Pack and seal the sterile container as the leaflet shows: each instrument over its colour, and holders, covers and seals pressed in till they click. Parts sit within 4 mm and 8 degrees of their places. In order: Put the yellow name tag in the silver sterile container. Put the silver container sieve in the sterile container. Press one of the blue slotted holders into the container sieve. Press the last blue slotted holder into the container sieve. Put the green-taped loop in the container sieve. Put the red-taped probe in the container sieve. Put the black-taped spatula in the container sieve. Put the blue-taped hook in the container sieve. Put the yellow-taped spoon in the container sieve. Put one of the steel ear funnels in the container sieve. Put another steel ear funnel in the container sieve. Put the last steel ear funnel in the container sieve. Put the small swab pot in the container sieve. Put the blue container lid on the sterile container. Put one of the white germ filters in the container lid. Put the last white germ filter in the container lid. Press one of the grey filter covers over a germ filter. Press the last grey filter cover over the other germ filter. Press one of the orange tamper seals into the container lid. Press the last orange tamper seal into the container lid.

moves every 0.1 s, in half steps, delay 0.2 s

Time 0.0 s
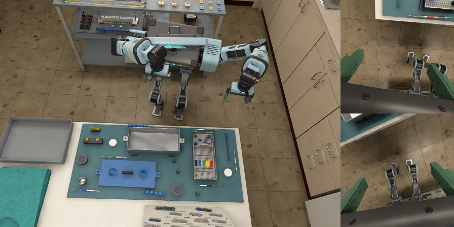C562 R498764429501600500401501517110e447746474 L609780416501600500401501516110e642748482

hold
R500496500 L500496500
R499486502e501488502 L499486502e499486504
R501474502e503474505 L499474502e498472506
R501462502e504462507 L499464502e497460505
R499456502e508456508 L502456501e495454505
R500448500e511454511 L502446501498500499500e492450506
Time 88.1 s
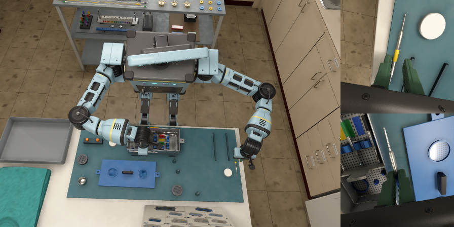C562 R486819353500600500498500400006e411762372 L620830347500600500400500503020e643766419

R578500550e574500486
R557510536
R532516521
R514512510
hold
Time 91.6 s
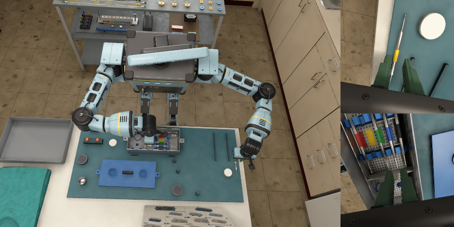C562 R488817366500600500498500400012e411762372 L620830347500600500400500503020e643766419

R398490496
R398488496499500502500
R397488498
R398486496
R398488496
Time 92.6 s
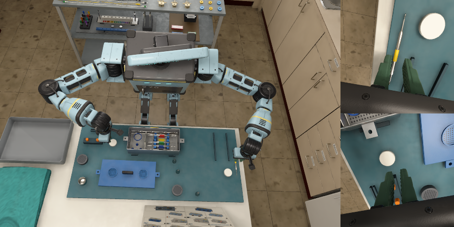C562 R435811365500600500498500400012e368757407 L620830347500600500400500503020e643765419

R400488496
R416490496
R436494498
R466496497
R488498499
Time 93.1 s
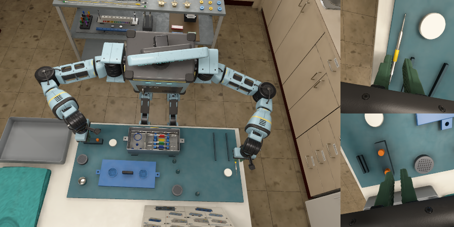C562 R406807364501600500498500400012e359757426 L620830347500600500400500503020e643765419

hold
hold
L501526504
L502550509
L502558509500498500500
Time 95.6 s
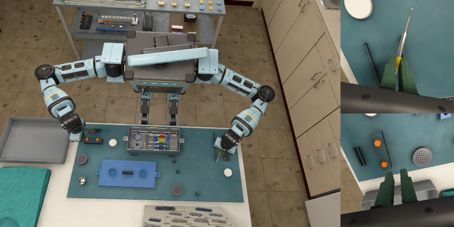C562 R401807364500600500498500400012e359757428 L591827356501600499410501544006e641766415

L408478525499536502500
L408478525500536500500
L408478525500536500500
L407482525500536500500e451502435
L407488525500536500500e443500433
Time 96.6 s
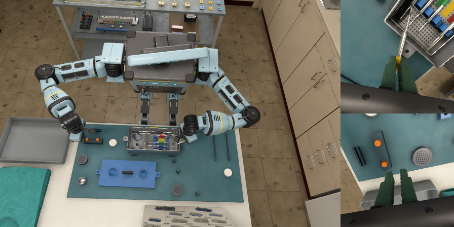C562 R401807364500600500498500400012e359757428 L540819370500600500457500590006e618770385

L407500525500536500500
L411500524499534502500e411498462
L418502522499530502500
L438508517499524502500
L464516511500518500500
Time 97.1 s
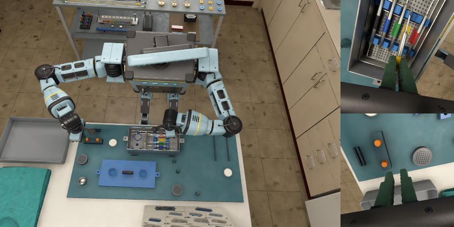C562 R401807364500600500498500400012e359757428 L515819376500600500489500599006e593772371

L484514504
hold
hold
hold
L501518496500502500500
L502536494
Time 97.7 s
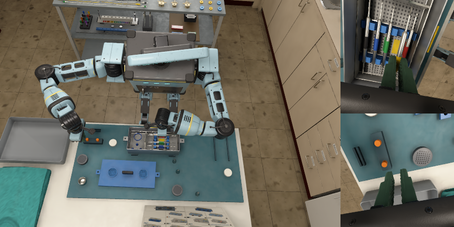C562 R401807364500600500498500400012e359757428 L508822378500600500499500600006e583774369

L501550496
L501552498
L500544500
L500532500499500502500
L500524500
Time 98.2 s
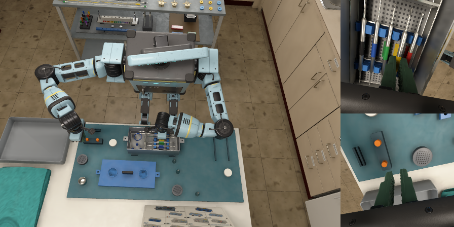C562 R401807364500600500498500400012e359757428 L508830377501600500500500600006e584779370

L500516500
L500508500
hold
hold
L500500500500500500510
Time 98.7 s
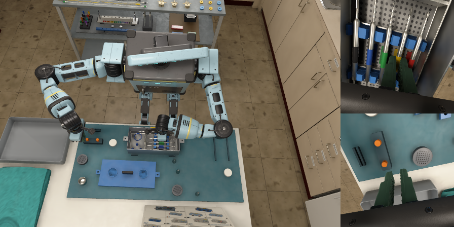C562 R401807364500600500498500400012e359757428 L508838377500600500500500600006e585782371

L500500500500500500506
hold
hold
L500496500
L500478500
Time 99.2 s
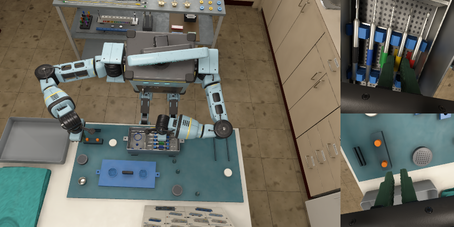C562 R401807364500600500498500400012e359757428 L508838377500600500500500600012e585782371

L500456500
L500440500
L502438499501498498500
L503448497501492498500e498466491
L504462493500482500513
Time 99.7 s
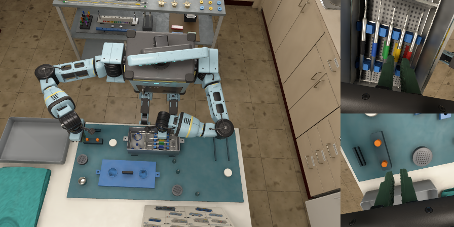C562 R401807364500600500498500400012e359757428 L508827377500600499500501600012e585778370

L510476484500474500500
L515488475500468500500
L518496472500464500500
L518500472502464501500
L518500472500464500500
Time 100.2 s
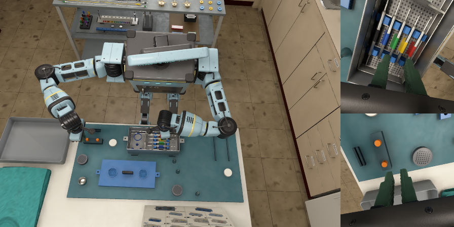C562 R401807364500600500498500400012e359757428 L511820373500600499478501598025e586773369

L518500472500464500500
L518500470500464500500
L518500470500464500500
L518500470500466500500
L518500472500466500500
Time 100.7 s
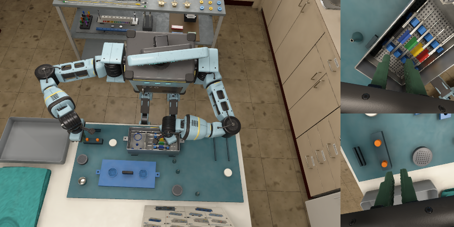C562 R401807364500600500498500400012e359757428 L516820365500600500447500585025e591773371

L518500472500464500500
L518500472500464500500
L518500470500464500500e514494504
L518500470500466500500
L518500470500466500500
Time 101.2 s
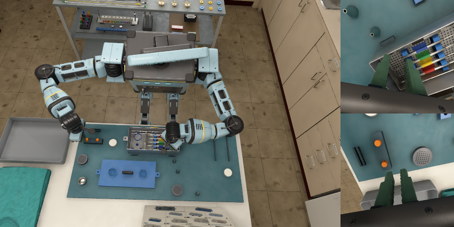C562 R401807364500600500498500400012e359757428 L521820358500600500424500565025e595774373

L518502472500464500500
L518504472500464500500
L517508474500464500500
L515516475500464500500
L512524478500466500500
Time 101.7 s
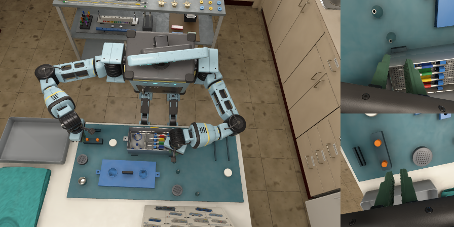C562 R401807364500600500498500400012e359757428 L526820350500600500406500533025e598774374

L510528484500466500500
L507526487500468500500
L504516493500480500500
L501506498
hold
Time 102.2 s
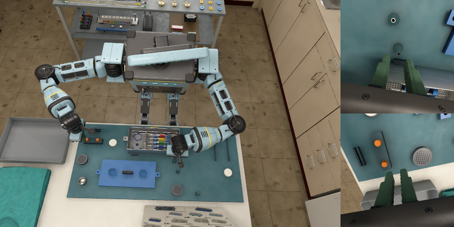C562 R401807364500600500498500400012e359757428 L529827345500600500400500502025e599777375

hold
L498522499
L496544499e495514503
L496548499e495514503
L499534498
L500520500
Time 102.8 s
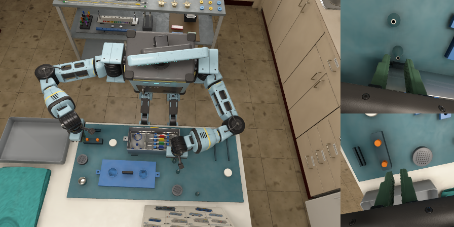C562 R401807364500600500498500400012e359757428 L529832345500600500400500501025e599779375

hold
hold
L500500500500500500482
hold
hold
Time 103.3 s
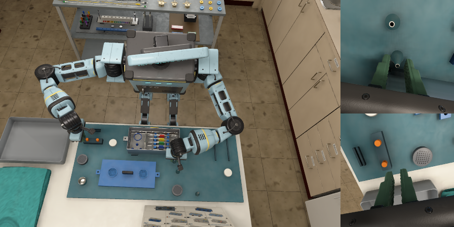C562 R401807364500600500498500400012e359757428 L529837345500600500400500502025e599781376

hold
L500498500
L498480501
L491458502500500500490
L473440507
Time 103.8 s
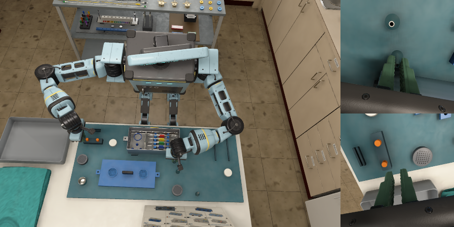C562 R401807364500600500498500400012e359757428 L529836345500600500400500502010e599781376

L453432512
L440428515
L436430516
L425448519500498500500
L413470523e423480478
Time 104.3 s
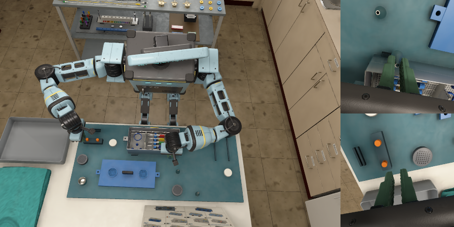C562 R401807364500600500498500400012e359757428 L519821347500600500400500501010e592775371

L407488525e414486481
L404496526
L402500526
L403500524
L405500524
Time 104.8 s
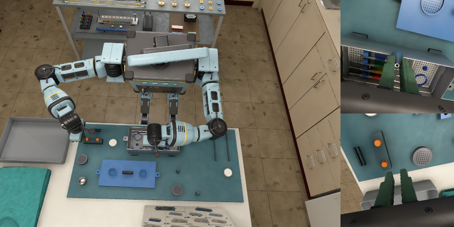C562 R401807364500600500498500400012e359757428 L496813353500600500400500500010e570771366

L407502523
L420510520498498499500
L438522517e441500513
L463536509499500502500e468508510
L482542504
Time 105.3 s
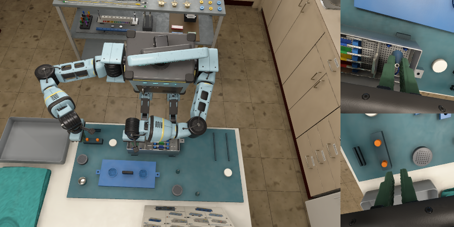C562 R401807364500600500498500400012e359757428 L471814359501600500400501500010e546770368

L496528501
hold
L500500500
hold
L500504500
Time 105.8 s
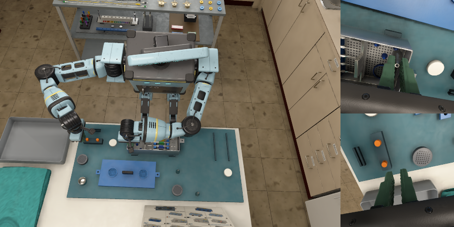C562 R401807364500600500498500400012e359757428 L466821361500600500400500500010e542773370

L503522503
L503544503
L503552503
L502548501
L500536500
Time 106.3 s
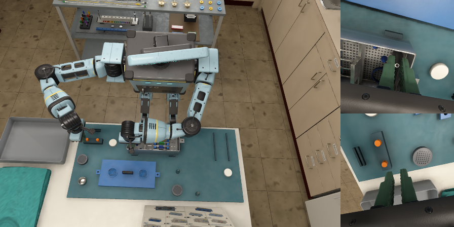C562 R401807364500600500498500400012e359757428 L466827361500600500400500500010e542776370

L500524500
L500512500
hold
hold
L500502500500500500510
